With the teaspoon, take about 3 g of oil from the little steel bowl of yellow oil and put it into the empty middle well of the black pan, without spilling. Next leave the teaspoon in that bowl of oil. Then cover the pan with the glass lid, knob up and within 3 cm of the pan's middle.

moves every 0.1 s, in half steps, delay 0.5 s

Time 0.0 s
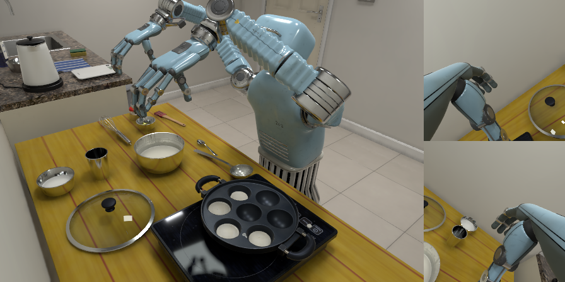C531 R429580509500600500420500441108t516523626i525655627m507655627r489656622l472656603e495560593 L467572415500600500580500560108t516477626i525345627m506345627r489344622l472344603e553560399

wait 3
Re500492503 L500502500e503496500
R500502500 Le504492499
Re501484504 Le507490499
Re503484506 Le507488499
Re503480506 Le507486499
Re501476507 Le509486498
Re501474507 Le510482499
Re501472507 Le510480499
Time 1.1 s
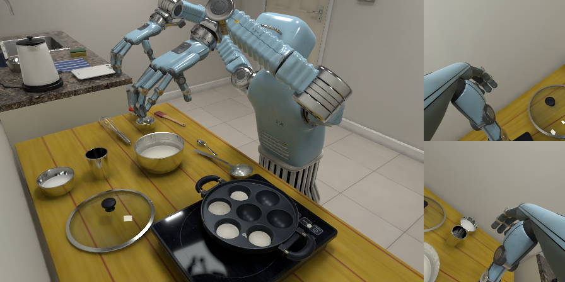C531 R429580509500600500420500441108t516523626i525655627m507655627r489656622l472656603e495557594 L467572416500600500580500559108t516477626i525345627m506345627r489344622l472344603e554559399

Re501470507 Le510480499
Re501468507 Le510478499
R501502499e498468507 Le510476499
Re498468507 L500502500e510476499
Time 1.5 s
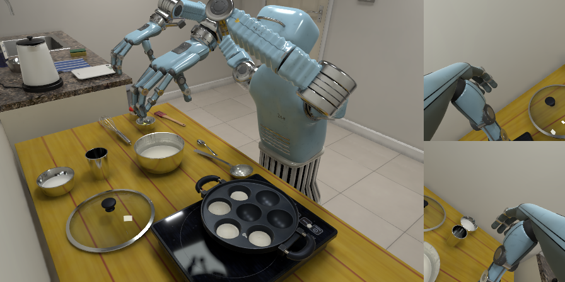C531 R429580509500600500420500441108t516523626i525655627m507655627r489656622l472656603e496552595 L467572416500600500580500560108t516477626i525345627m506345627r489344622l472344603e556555399

Re498470507 Le510476499
Re495472507 Le510478499
Re495472507 Le508476500
Re494474505 Le508476500
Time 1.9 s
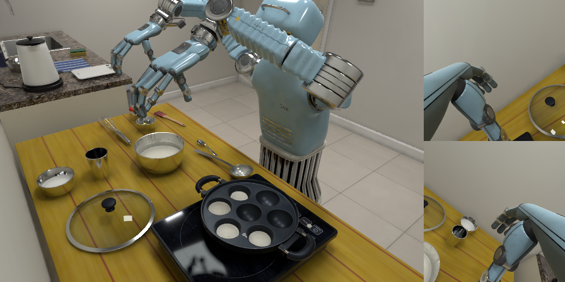C531 R429580509500600500420500441108t516523626i525655627m507655627r489656622l472656603e496545597 L467572415500600500580500560108t516477626i525345627m506345627r489344622l472344603e558550399

R501500501e493478507 Le507478499
Re493478507 Le507478499
Re491478505 L503500500e506476500
Re491478505 Le506476500
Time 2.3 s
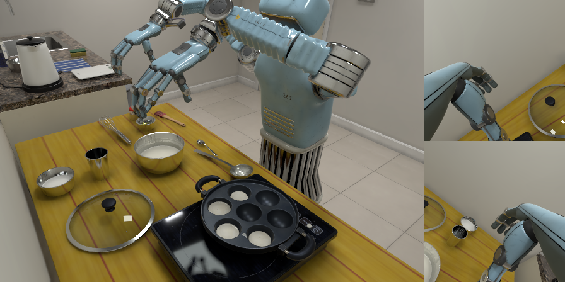C531 R429580509500600500420500441108t516523626i525655627m507655627r489656622l472656603e495539598 L466572415500600500580500560108t516477626i525345627m506345627r489344622l472344603e560544399

Re491478505 L501498499e506476500
Re490480504 Le504476502
Re490482504 Le504476502
Re493484504 Le503480500
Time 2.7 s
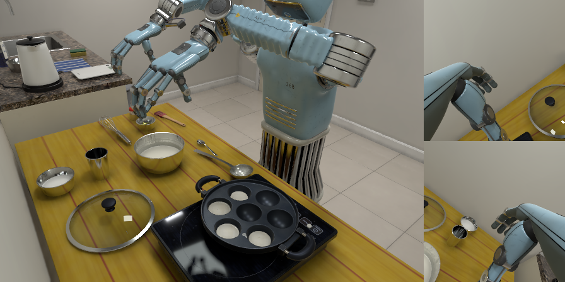C531 R429580509500600500420500441108t516523626i525655627m507655627r489656622l472656603e493534599 L467573416500600500580500560108t516477626i525345627m506345627r489344622l472344603e562539399

Re494488503 L501498501e501484501
R500498500e496490501 Le501486501
Re496490501 Le501488501
Re497492503 Le501490501
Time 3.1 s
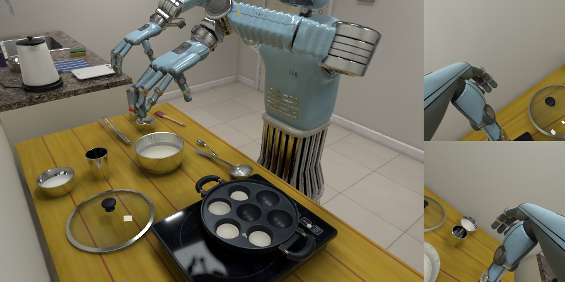C531 R429580509500600500420500441108t516523626i525655627m507655627r489656622l472656603e491530600 L467572415500600500580500560108t516477626i525345627m506345627r489344622l472344603e563534399

R501498501
Re499496501 Le500496500
hold
hold
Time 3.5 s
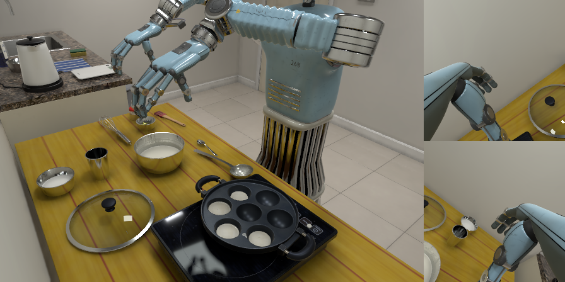C531 R429580509500600500420500441108t516523626i525655627m507655627r489656622l472656603e490527601 L467572415500600500580500560108t516477626i525345627m506345627r489344622l472344603e563531399

hold
hold
hold
hold
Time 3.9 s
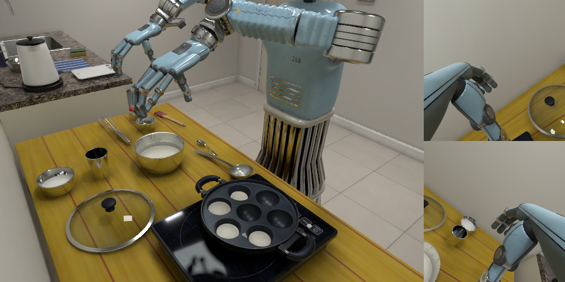C531 R429580509500600500420500441108t516523626i525655627m507655627r489656622l472656603e489526601 L467572415500600500580500560108t516477626i525345627m506345627r489344622l472344603e563530399

Rr500488503l500497502
Rr499453501l502470515 L500498500
Ri501500500r500421477l507429508
Rr501426450l509414472
Rr501459453l504442448
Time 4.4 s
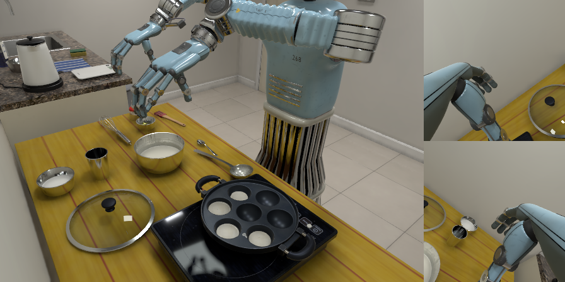C531 R429580509500600500420500441108t516523626i525655627m507655627r489655623l472656603e489527601 L467572416500600500580500560108t516477626i525345627m506345627r489344622l472344603e563530399

Rr501488478l502479458
Rr501499496l500498480
Rr501499497l501499493
Rr501500496l501500495
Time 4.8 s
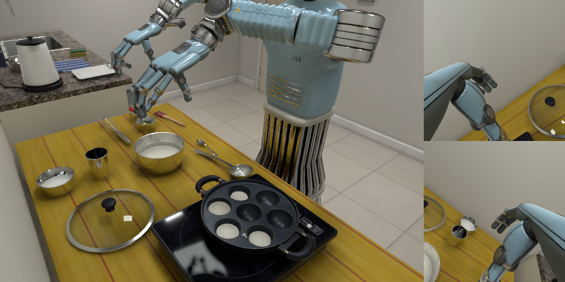C531 R429580509500600500420500441108t516523626i526655627m507655627r489568588l479569597e489526601 L467572415500600500580500560108t516477626i525345627m506345627r489344622l472344603e563530399

hold
Rr500500498l501500499
Lr499512503l500503502
Lr499548501l502530515
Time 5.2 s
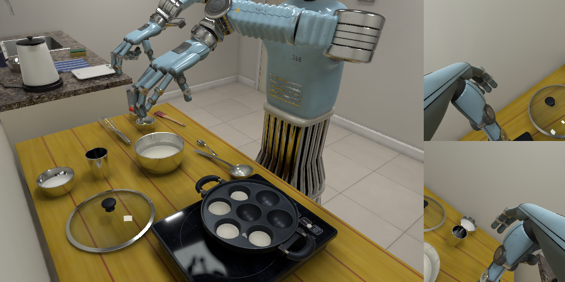C531 R429580509500600500420500441108t516523626i526655627m507655627r490563575l479561565e489526601 L467572416500600500580500560108t516477626i525345627m506345627r489344622l472344603e563530399

Li501500500r500579477l507571508
Lr502574450l509586472
Lr501541453l504558448
Lr501510475l501522457
Lr501502492l501503482
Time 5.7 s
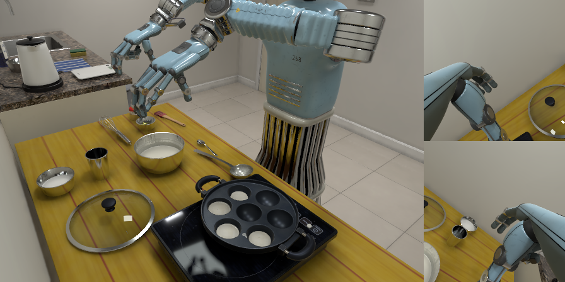C531 R429580509500600500420500441108t516523626i526655627m507655627r491563572l479561563e489526601 L467572416500600500580500560108t516477626i525345627m506345627r488352624l472347605e563530399

Lt500501500l502500497
Lt500500499l501500497
Rt500501500i500499500m500499500 Lt500499500i500501500m500501500r500501498l501499496
R500506503499504501500r500500499 L503506506t500494501i500512500m500512500
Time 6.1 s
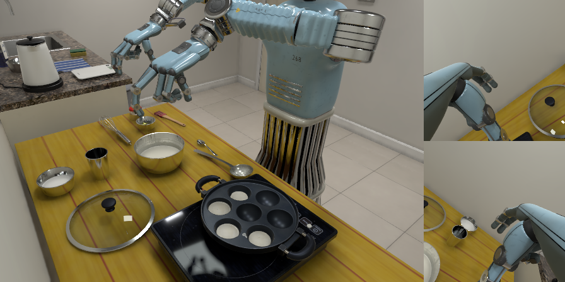C531 R429580509500600500420500441108t516523626i526655627m507655627r491563572l479561563e489526601 L467572416500600500580500560108t516478627i526345627m506345627r489436577l479439575e563530399

R497514506498508504500t500504501i500497501m500496501r500500497l501500498 L504516516t500491502
R491532511497514506500t500501500i500499500m500499500r500500499l501500500 L506534530t500490500i500512500m500512500l501500499
R484550518497524508500t500505501i500496501m500496501r500500497l501500498 L508554547t500491499i500512500m500512500
R478562520495530513500t500502499i500497499m500498499r500500501l500500501 L509568560t500489499i500512500m500512500
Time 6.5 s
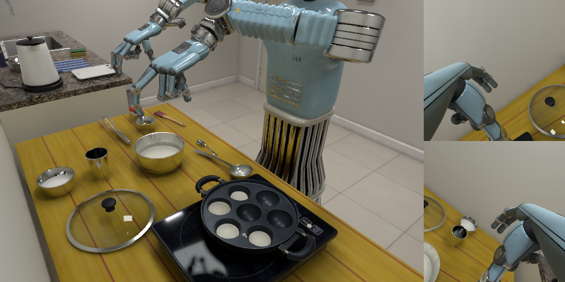C531 R429580509500600500420500441108t516523626i526655627m507655627r491563572l479561563e489526601 L467572416500600500580500560108t516476627i526345627m506345627r490437573l479440566e563530399

R476566522494532514500t500502500i500498500m500497500r500500499l501500500 L509570565i500512500m500512500
R478566523494534514500t500499500i500501500m500501500r500500501l501500502 L511572566i500512500m500512500e461536517
R481562523491534514500t500499500i500501500m501500500 L511572566t500495499i500512500m500512500e461534520
R485560525491532514500l500500501 L511572566t500491500i500512500m500512500e458540525
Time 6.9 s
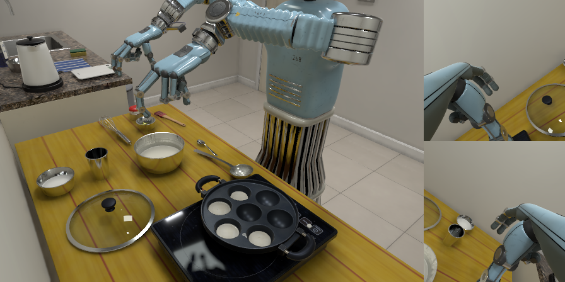C531 R427587511496600499413496450108t516526627i526652628m507652628r491563571l480561561e488529601 L468580422500600500580500560087t516465627i526361627m506361627r490437571l479439563e561533400

R486554526491532511500i500499500 L513568567t500488500i500512500m500512500e458544528
R489554529490534509500 L516568567t500488500i500512500m500512500e461546528
R492548529488534508500m499500500 L516562567501500501500t500488499i500505500m500505500e462544532
R497540530487532507500 L517558569t500488499i500504500m500504500
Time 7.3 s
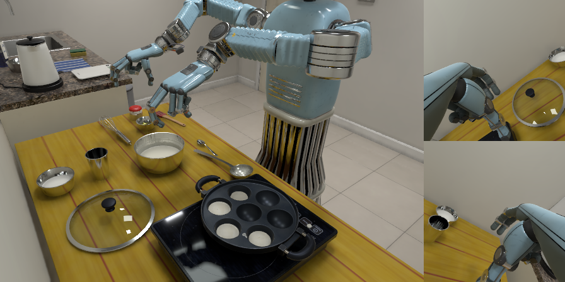C531 R422600516486599496405486471107t516527627i526651628m507651628r491563571l480561562e484544600 L470594435500600500580500560065t516457628i526376627m506375627r490437571l479439563e552542403

R500536533486530508500 L518556570t500488499
R503534536484530506500 L520554572503500500500t500492501
R506530536483532505500 L520548574t500496500
R507526534483532505500 L522546575504500502500t500498500
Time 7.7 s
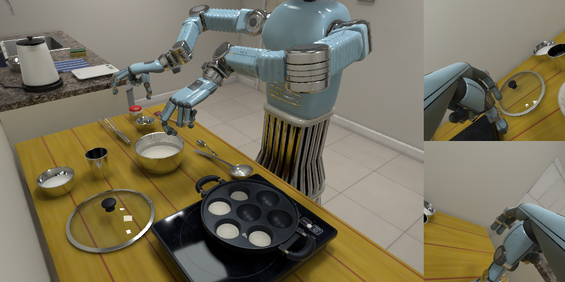C531 R418613522476597492403476501106t516528627i526650628m507650627r491563572l479561563e482560598 L473611451499600500580500560035t516443628i526391627m506391627r490437571l479439563e543551410

R504526534483530505500 L522542575e472542555
R504528534483530505500 L525540575503500503500e473538560
R507528534483532505500 L527540576503500503500e478542561
R507528534483532505500 L524538576504500502500e482544563
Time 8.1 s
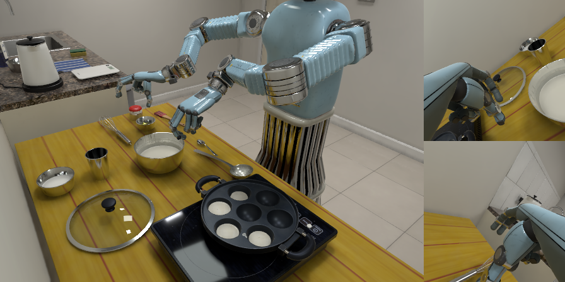C531 R418619529469594487407473523106t516528627i526650628m506650627r491563572l479561563e484570598 L476621465499600501580500560022t516431627i526393627m506392627r490437571l479439563e535563420

R507526534481530506500 L524538576504500502500e486544565
R507526534481530506500 L525538572e492540565
R507526534481532503500 L524538568503500503500e500544559
R506528533481532503500 L520540557e515558549
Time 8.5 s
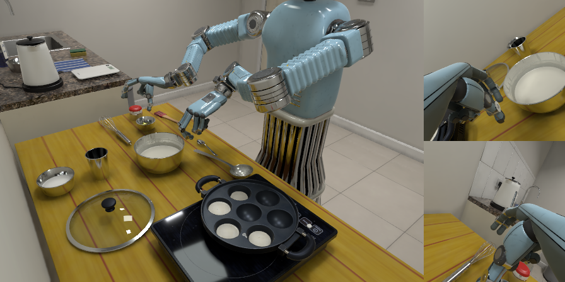C531 R419626537461590482418475551106t516528627i526650628m506650627r491563572l479561563e487579597 L482632484496600504580501560021t517430627i526393627m506392627r490437571l479439563e529572433

R506528533483530505500 L516542547e528568539
R506526533483530505500 L514542536e533564532
R507526534481532506500 L513542529e532554525
R507528531483530505500 L510534520e525540518
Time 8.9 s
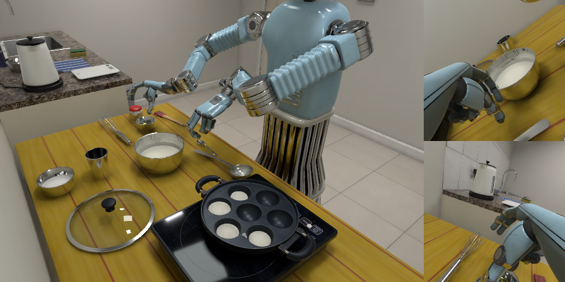C531 R419631544454586479432480570106t516528627i526650628m506650627r491563572l479561563e491586595 L486639499495600505580500560021t517430627i526393627m506392627r490437571l479439563e528582448

R506524530483528505500e525536488 L507522513e519526509
R505520523487524504500e527538488 L504512507e513514505
R505514517491516502500e520528490
R502506509496508501500e513516493
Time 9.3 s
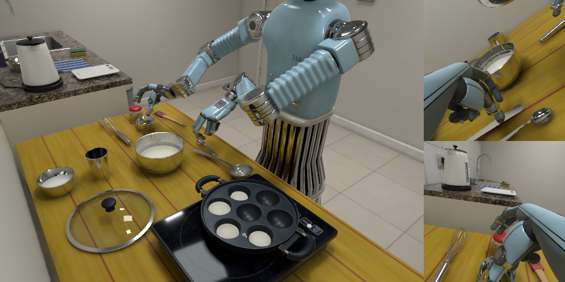C531 R420637551446581479451490587106t516528627i526650628m506650627r491563572l479561563e494593594 L490649509495600506580500560021t517430627i526393627m506392627r490437571l479439563e534596456

R501502504499504501500e504508496
hold
hold
hold
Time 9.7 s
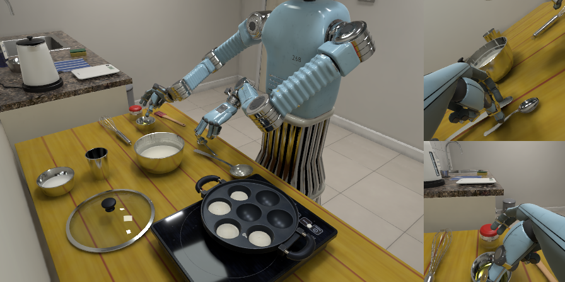C531 R421642557439577481469499595106t516528627i526650628m506650627r491563572l479561563e499600592 L491653511495600506580501560021t517430627i526393627m506392627r490437571l479439563e537600458

hold
R500504497 L501506499
R502512496e512516492 L501514499503500500500e514516498
R502522496e522528485 L501524501503502500500e526528498
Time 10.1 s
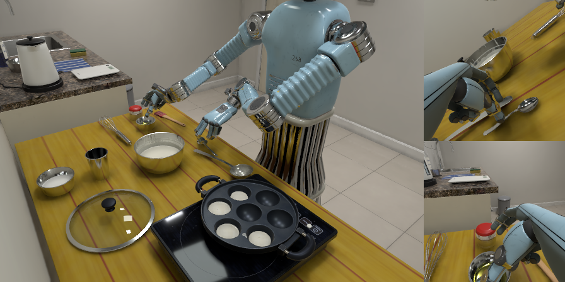C531 R421642558438576482472500596106t516528627i526650628m506650627r491563572l479561563e500601591 L491653511495600506580500560021t517430627i526393627m506392627r490437571l479439563e537600458

R502530496e526532481 L501532501e530532503
R502534496e525532480 L503530500e527526503
R502534496 L501524499e521520502
R501532499 L500518500e517516501
R501530499500498500500 L500510500e514514501
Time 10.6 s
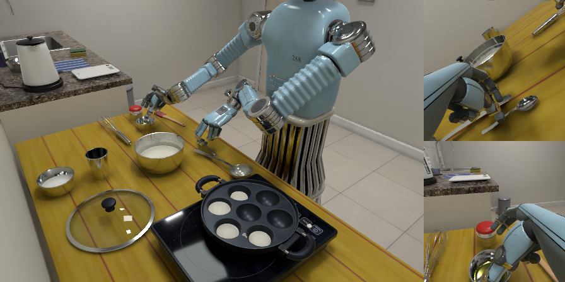C531 R421645558438577482472500596106t516528627i526650628m506650627r491563572l479561563e502604589 L491656512495600507580500560021t517430627i526393627m506392627r490437571l479439563e540603458

R500528500
R501524499
R501518499
R500510500
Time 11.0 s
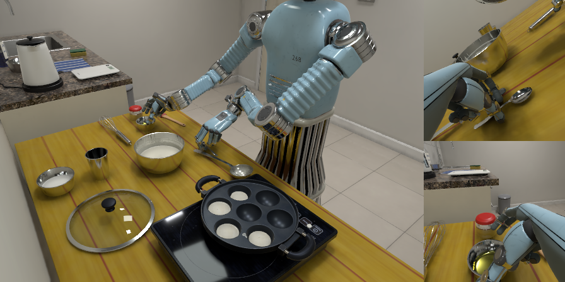C531 R421653557438577482472500596106t516528627i526650628m506650627r491563572l479561563e506609586 L491662512495600507580500559021t517430627i526393627m506392627r490437571l479439563e544608459

R500504500
hold
hold
hold
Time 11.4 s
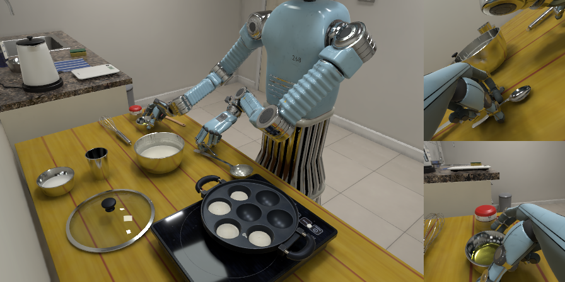C531 R421658557439577481471500596106t516528627i526650628m506650627r491563572l479561563e507611585 L491662512495600507580500560021t517430627i526393627m506392627r490437571l479439563e545609459

hold
L501502499
L500504500e511508500
Le511510500
Lm501500500
hold
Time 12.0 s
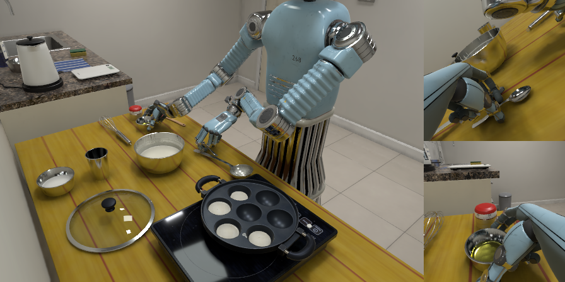C531 R421659557439577481471500596106t516528627i526650628m506650627r491563572l479561563e507611584 L491662512495600507580500560021t517430627i526393627m506392627r490437571l479439563e545609459

hold
L501500499
hold
Lt500496499i500505500m500505500
